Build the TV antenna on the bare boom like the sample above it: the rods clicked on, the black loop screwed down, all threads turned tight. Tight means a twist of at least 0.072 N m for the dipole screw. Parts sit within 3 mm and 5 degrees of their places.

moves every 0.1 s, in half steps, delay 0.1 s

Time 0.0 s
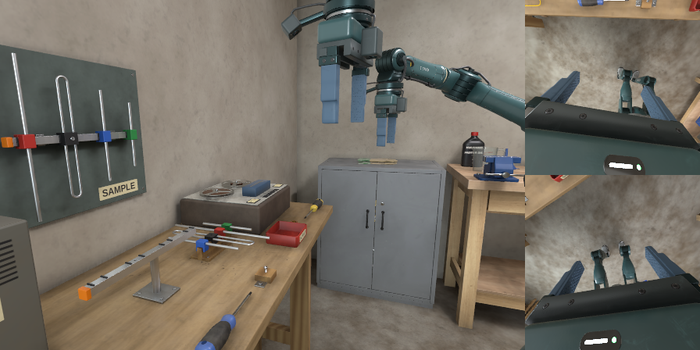C511 R587523457501600500557500582110e654480486 L532506362500600499557501582110e576466304

hold
B503500499
B511499495
B523498489
B536498484
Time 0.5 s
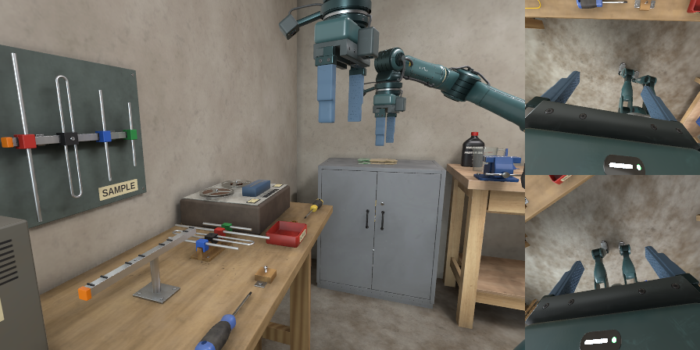C511 R586523458501600500558500582110e654480487 L530505365500600500558500582110e575466306

B546497479
B554496476
B561495473
B566495470
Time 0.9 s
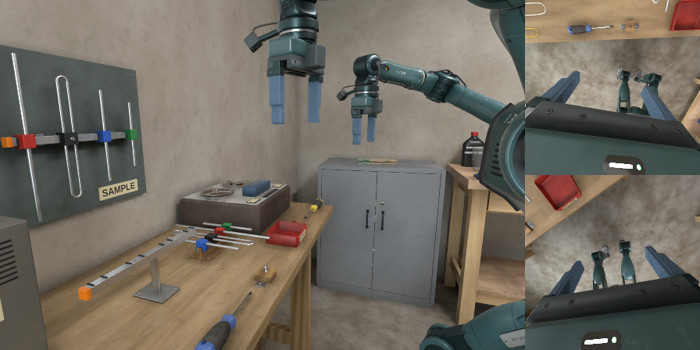C511 R576523476501600500563500578110e646480499 L514506386500600499563500578110e557466322

B568494469
B568494469
B566495470
B563495471
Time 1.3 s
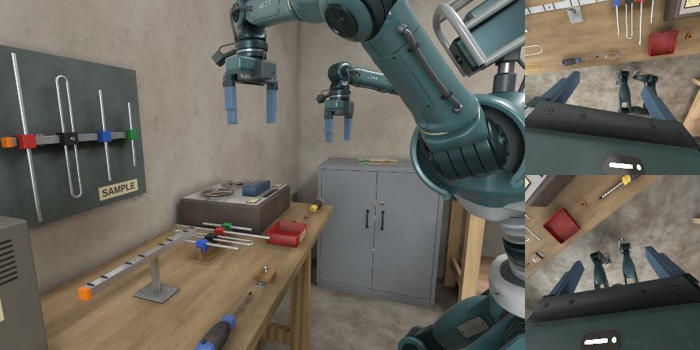C511 R563523503501600499569500572110e636480519 L494506419500600499569501572110e532466350

B557496474
B549496478
B539497482
B528498487
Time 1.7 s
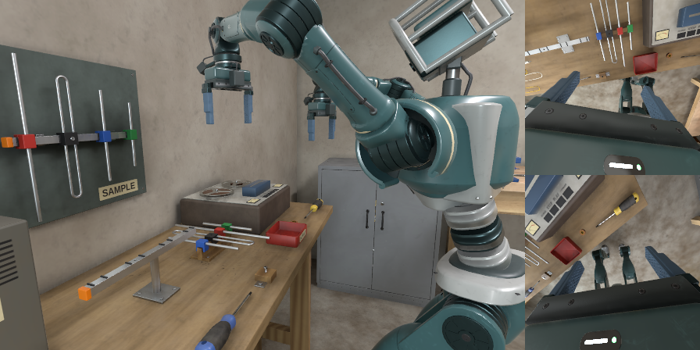C511 R555523525501600499574500567110e628480536 L480506446500600499574501567110e512466376

B516499493
hold
hold
hold
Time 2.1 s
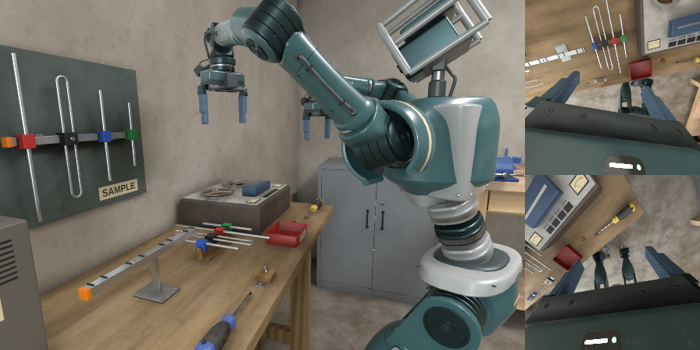C511 R553523530501600499575500566110e626480542 L477506453500600499575501566110e505466385

hold
hold
hold
hold
L500482500
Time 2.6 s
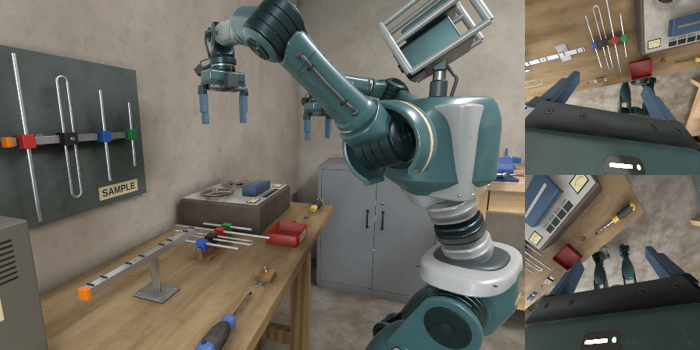C511 R553523530501600499575500566110e626480542 L477506452500600499575501566110e506466385

L500470503500500500460
L498482510500494500460
L496514517500488500460
L493554522500486500460
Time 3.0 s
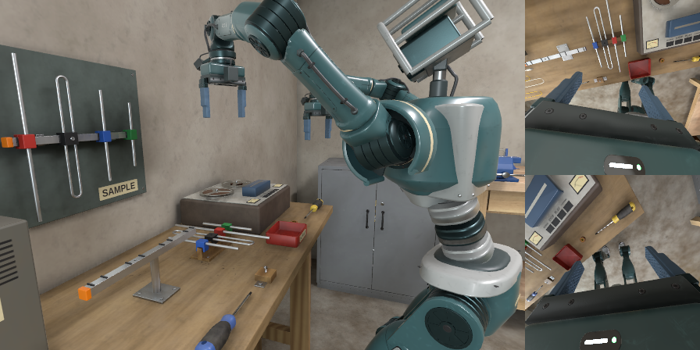C511 R553523530501600499575500566110e626480542 L477502453500600499574501567098e506465387

L493584525500484500460
L491600526500482500460
L491604526500482500461
L491604526500482500500
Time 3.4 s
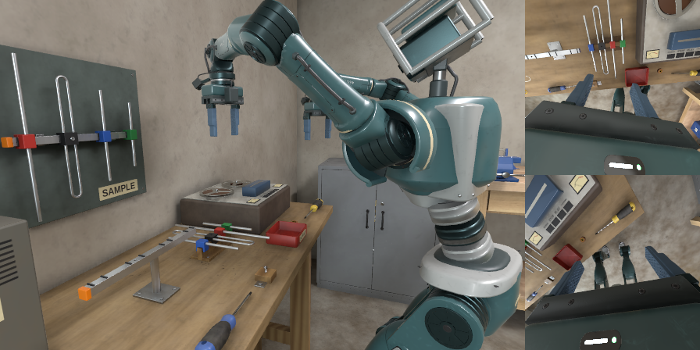C511 R553523530501600499575500566110e626480542 L476517458500600499566501575062e503467389

L493604525501484501500
L493604525501484501500
L493604525501484501500e469540525
L491602526500484500500e467544529
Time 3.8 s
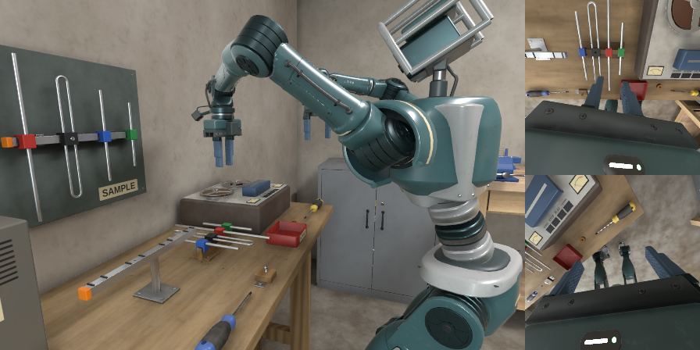C511 R553523530501600500575500566110e626480542 L474539463500600499557501582032e499472394

L491602526501482499500
L491602526501482501500
L494598524501484501500
L496580520501488501500
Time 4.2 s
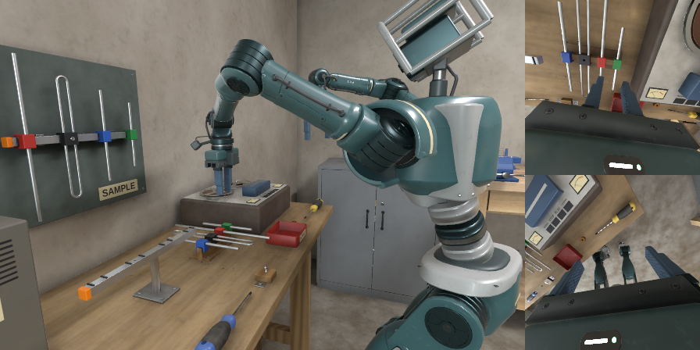C511 R553523530501600500575500566110e626480542 L473560469500600500546500589032e493480402

L496562514501490501500
L497544508
L498536504500498500500
L499520501
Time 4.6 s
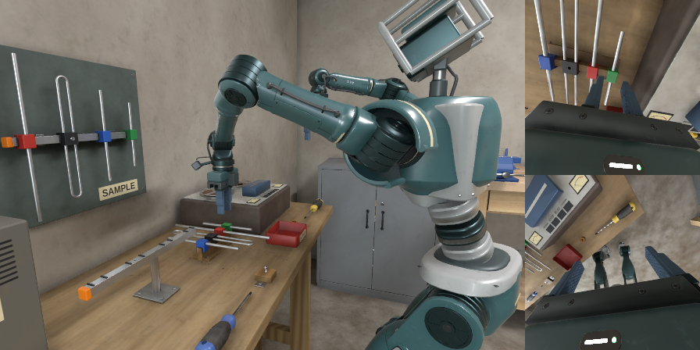C511 R553523530501600499575500566110e626480542 L472574472500600500539500592032e491485408

L500508500
hold
hold
hold
L503508500
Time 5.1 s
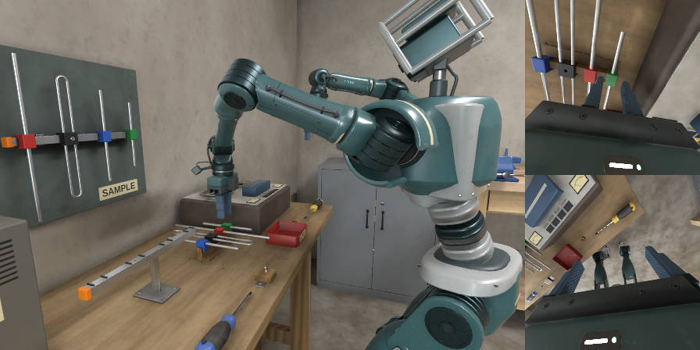C511 R553523530501600499575500566110e626480542 L472577472500600500539500592032e490486409

L506518498
L509528495
L507530496
L504528499
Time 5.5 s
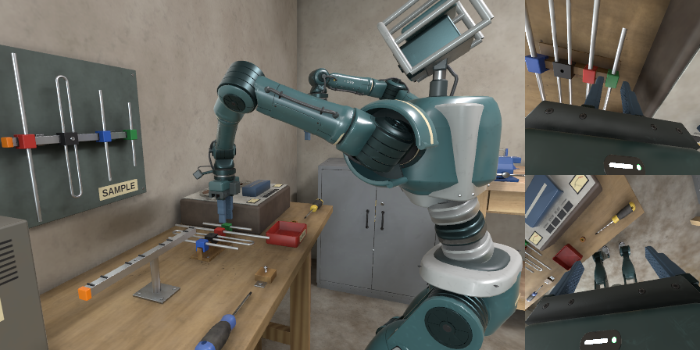C511 R553523530501600499575500566110e626480542 L473581472500600500539500592032e490487409

L501522499
L500514500
hold
hold
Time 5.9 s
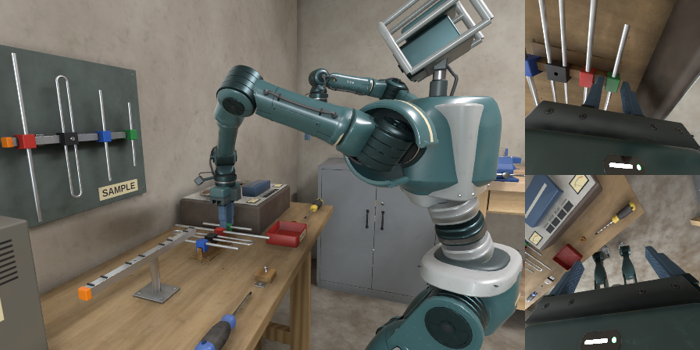C511 R553523530501600499575500566110e626480542 L473585472500600500539500592032e489489411

L500498500500500500468
hold
hold
hold
hold
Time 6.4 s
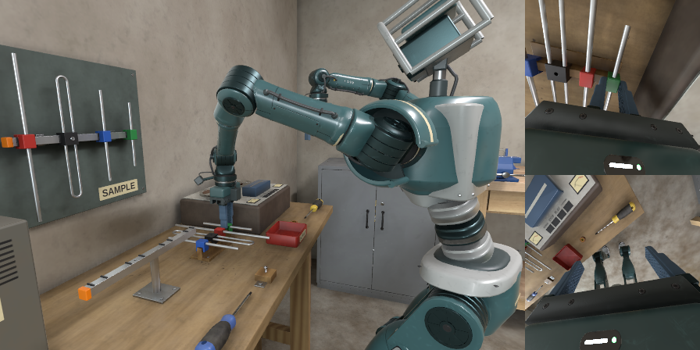C511 R553523530501600499575500566110e626480542 L473585472500600500539500592021e489489411

hold
L500482500
L499462496
L491440478
L481434455
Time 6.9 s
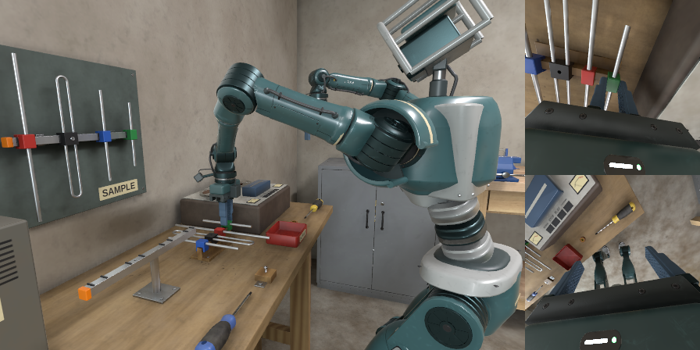C511 R553523530501600499575500566110e626480542 L473581472500600500539500592021e490487409

L472440429
L464454412
L462462403499500499500
L460464401
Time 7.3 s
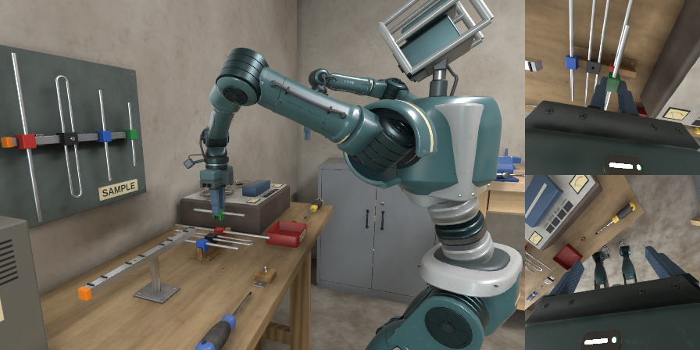C511 R553523530501600499575500566110e626480542 L468569459500600500539500592021e491484393

L460464401
L460466404
L463470410
L467478417
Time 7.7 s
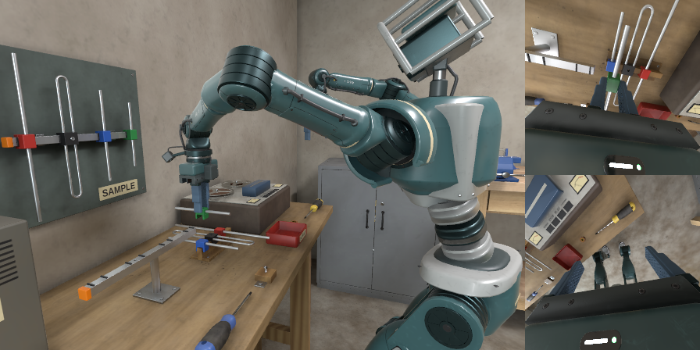C511 R553523530501600499575500566110e626480542 L460561439500600501539499592021e495488374

L475496442
L485510468
L494512487
L498506494
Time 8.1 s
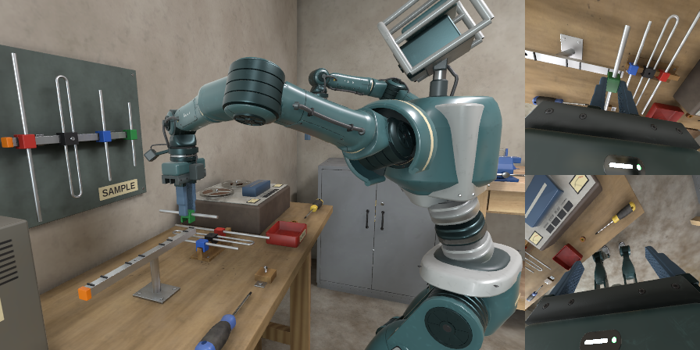C511 R553523530501600499575500566110e626480542 L454560426500600500539500592021e497494365

hold
L499500499
hold
hold
hold
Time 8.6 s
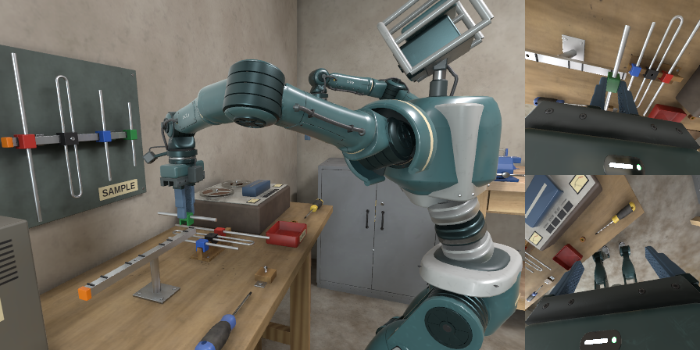C511 R553523530501600499575500566110e626480542 L454560426500600500539500592021e497494365

L501502501
L501506504
L500510506
L500510506
L500512506
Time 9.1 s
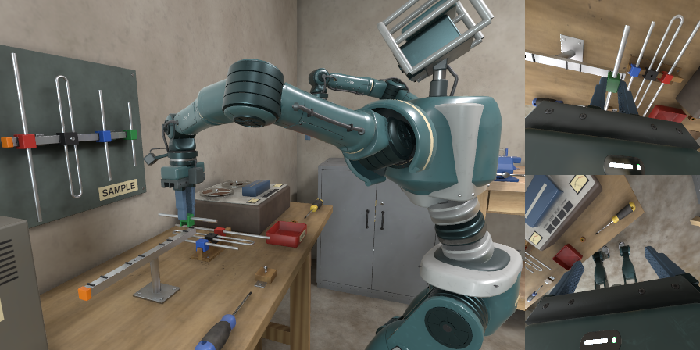C511 R553523530501600499575500566110e626480542 L454562426500600500539500592021e497494365

L500510506
L500510506
L501510504501498499500
L501512504
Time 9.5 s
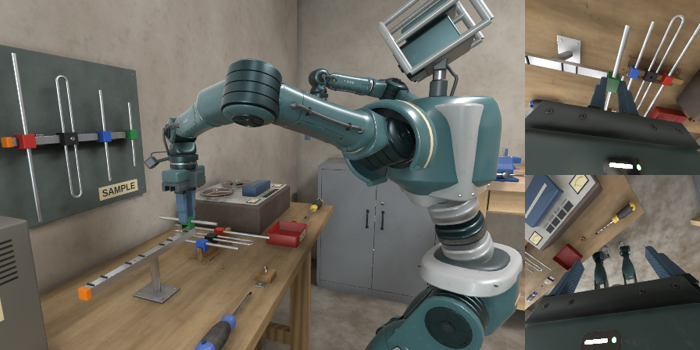C511 R553523530501600499575500566110e626480542 L454564428500600500539500592021e496494367

L500512503500500500500
L499512501
L500512500
L500512500
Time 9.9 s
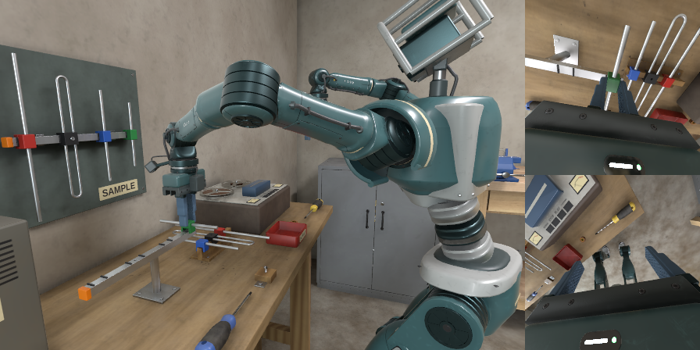C511 R553523530501600499575500566110e626480542 L454567428500600500539500592021e495494368

L500512500
L499512499
L499514499
L499520499
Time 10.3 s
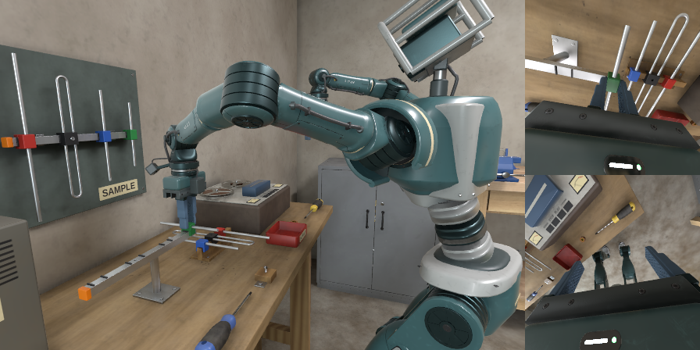C511 R554523530501600499575500566110e626480542 L454568428500600500539500592021e495495368

L499524499
L499528499
L499532499
L499538499
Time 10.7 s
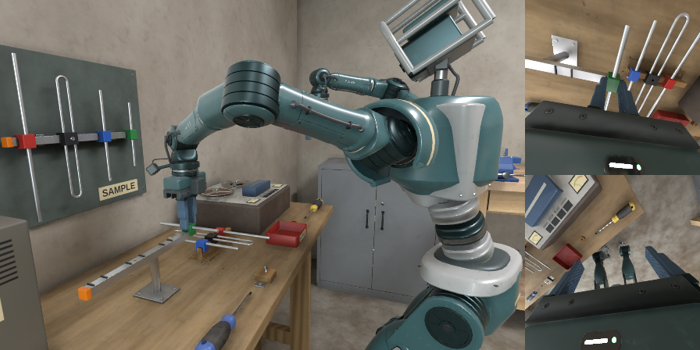C511 R554523530500600500575500566110e626480542 L454568428499600500539500592021e495495368

L496504501
L497504500
hold
hold
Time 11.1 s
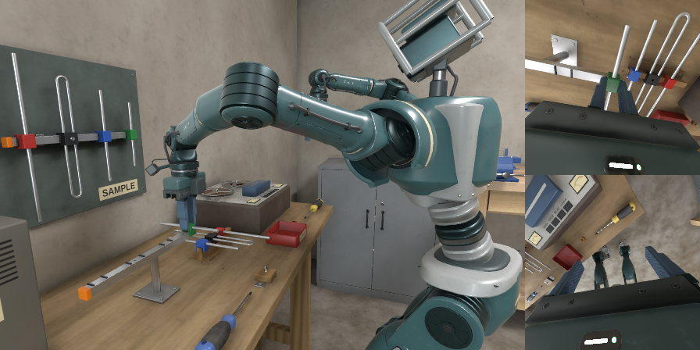C511 R553523530501600499575500566110e626480542 L454568428500600500539500592021e495495368

hold
hold
L499500499
L499496499
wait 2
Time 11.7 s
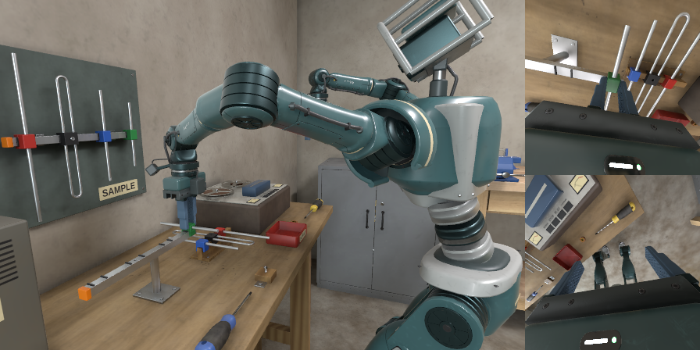C511 R553523530501600499575500566110e626480542 L454568428500600500539500592021e495495368

L500500500
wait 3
L501500499500500500512
hold
hold
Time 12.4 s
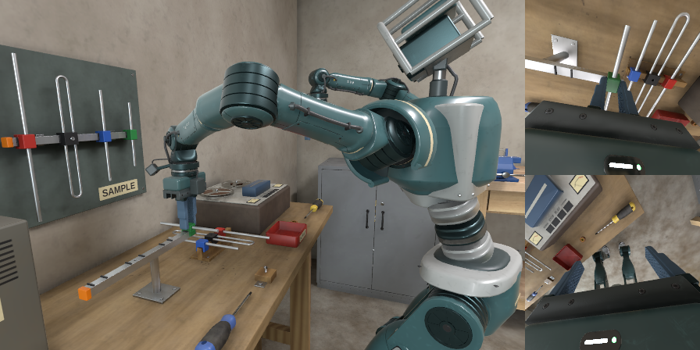C511 R553523530501600499575500566110e626480542 L454568428500600500539500592023e495495368

L500500500
L500498500
L499484501
L500466503
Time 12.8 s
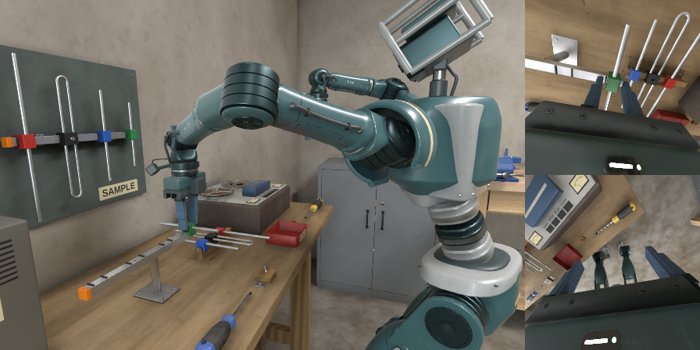C511 R553523530501600499575500566110e626480542 L454568428500600500539500592033e495495367

L509458525
L524464554
L534492577
L537520590
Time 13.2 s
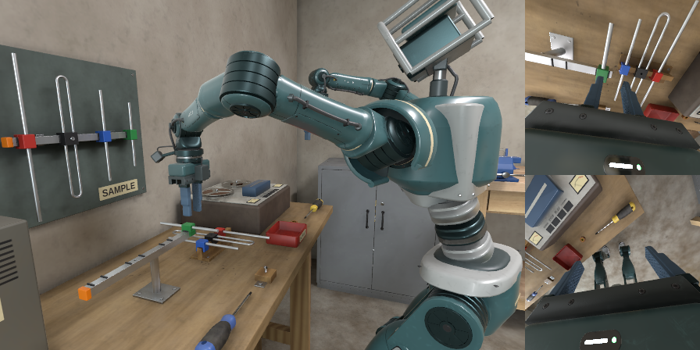C511 R553523530501600500575500566110e626480542 L457560435500600500539500592033e495490370

L539542591
L539548589
L536546580
L529542568
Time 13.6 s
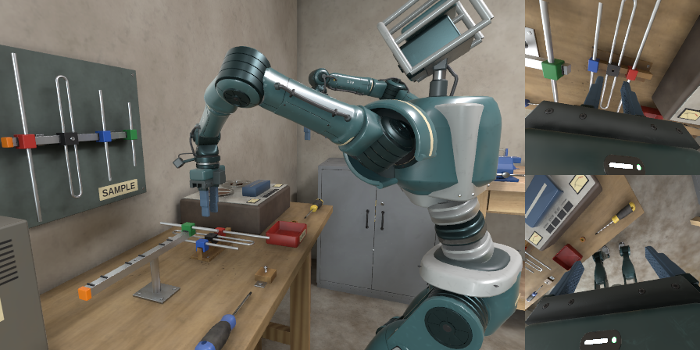C511 R553523530501600500575500566110e626480542 L466569453500600499539501592033e492485387

L520536546
L510534526
L504522510
hold
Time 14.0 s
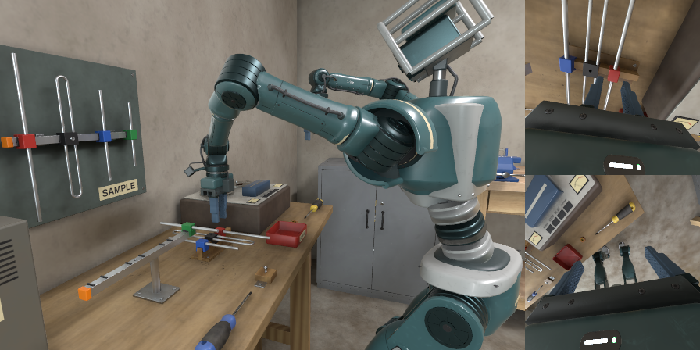C511 R553523530501600500575500566110e626480542 L469576461501600499539500592033e490486398

hold
hold
hold
L500510500
L500520500
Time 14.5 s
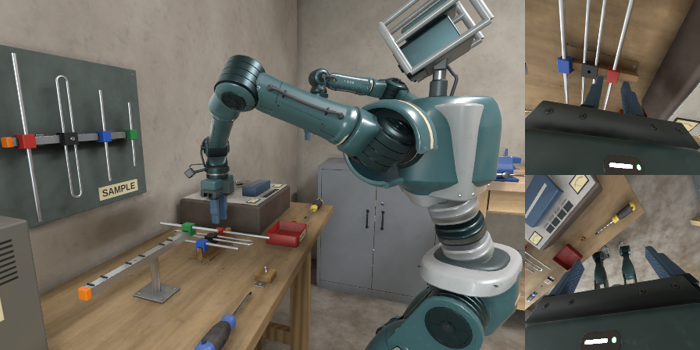C511 R553523530501600499575500566110e626480542 L469577462500600500539500592033e490486399

L499528499
L497528500
L500526500
L501522501501500501500
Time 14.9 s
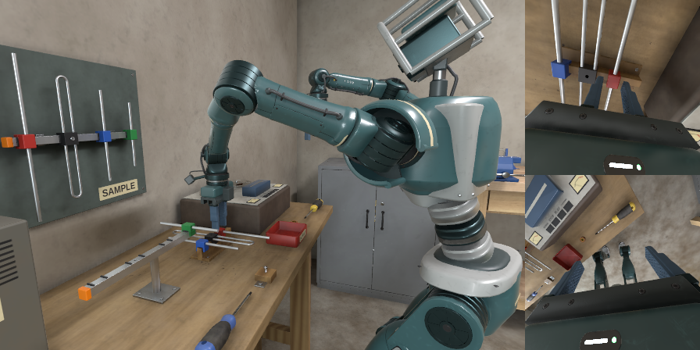C511 R553523530501600499575500566110e626480542 L469582461501600500539500592033e489488400

L500514500
hold
hold
L500500500500500500467
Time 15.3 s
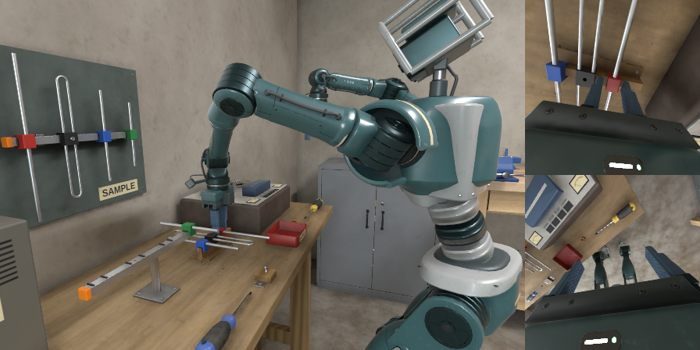C511 R553523530501600499575500566110e626480542 L469585462500600500539500592033e489490401

hold
hold
hold
hold
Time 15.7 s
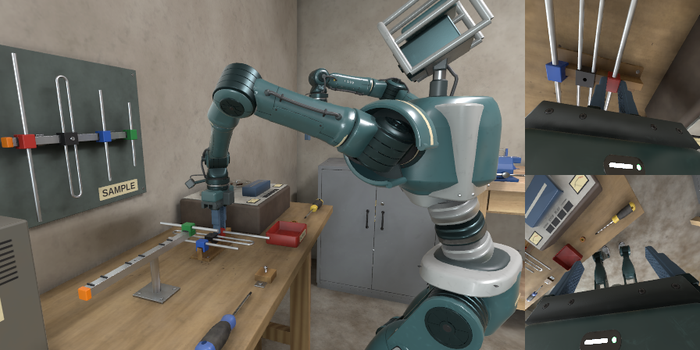C511 R553523530501600499575500566110e626480542 L469585462500600500539500592021e489490401

hold
L500482500
L497462497
L491440481
L485432459
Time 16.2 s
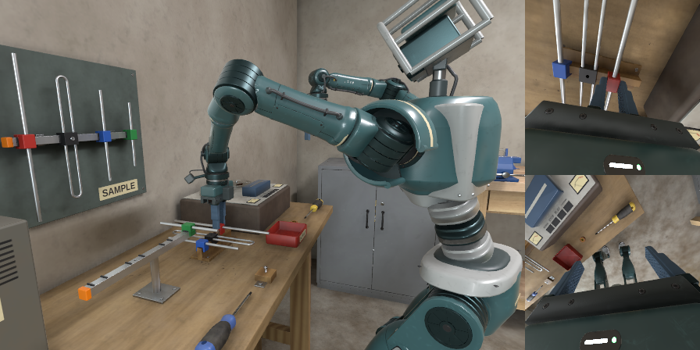C511 R553523530501600499575500566110e626480542 L469580461500600500539500592021e489488399

L474434435
L468444419499500499500
L464448412
L463450410
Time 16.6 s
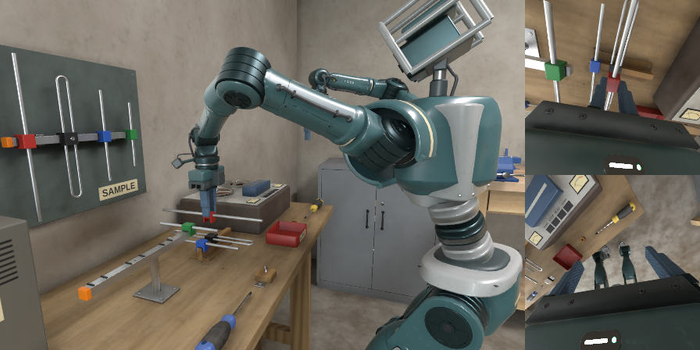C511 R553523530501600499575500566110e626480542 L463567447500600501539499592021e492486385

L461458409
L460470404
L458486401
L458498398
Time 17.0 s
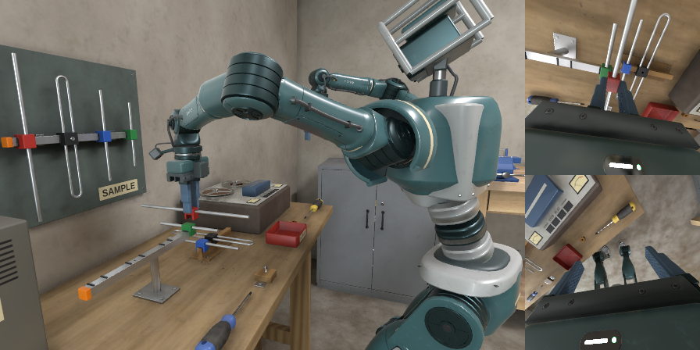C511 R553523530501600499575500566110e626480542 L455558429500600501539499592021e496491368

L456504397
L458504398497498500500
L463506407497500497500e505612469
Re500500500 L468506419e501638489
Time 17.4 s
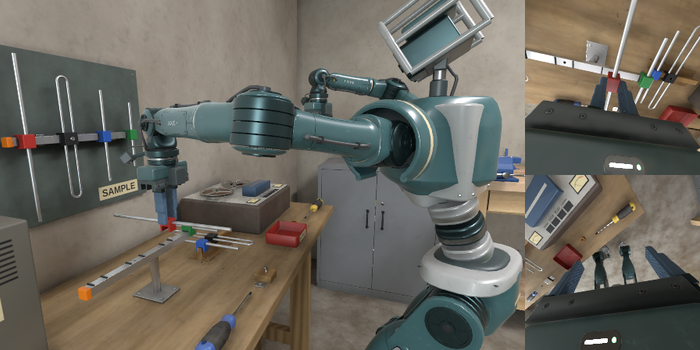C511 R553523530501600499575500566110e626480542 L446558408500600501539499592021e499505356

L468510416
L464506412
L462506397e509520492
L458504396e506498492
